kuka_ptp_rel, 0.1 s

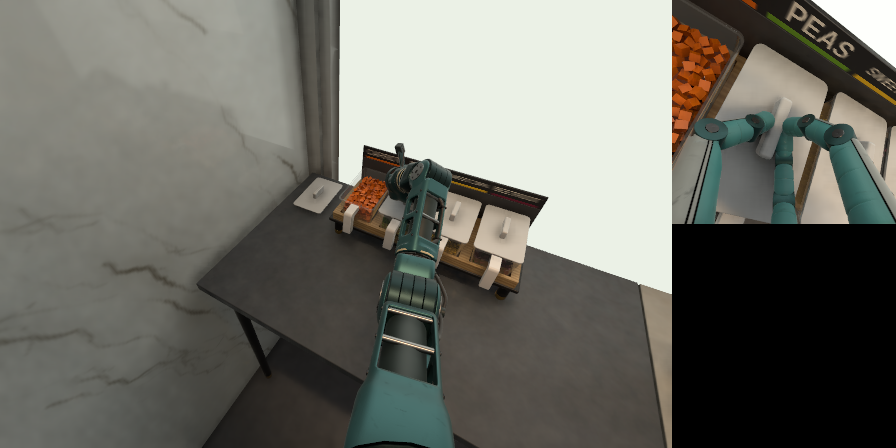R joints -12 56 54 32 -66 86, 782 177 1048, 67 -5 -74, -3 -100 4, 7, tips 0 -20 151, 7 4 150, -7 4 150. Torso joints 695. Base. Camera 100 39 1593, 62 35 -71, 49 -87 0

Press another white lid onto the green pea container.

PTP_REL {A1 -0.01, A2 0.02, A3 -0.08, A4 0.00, A5 0.05, A6 -0.02}
GRIP(0.0)
SET_thumb({thumb_x -1.0, thumb_y -22.0, thumb_z 18.0})
SET_index({index_x 13.1, index_y 17.1, index_z 19.0})
SET_middle({middle_x -4.1, middle_y 14.1, middle_z 6.9})
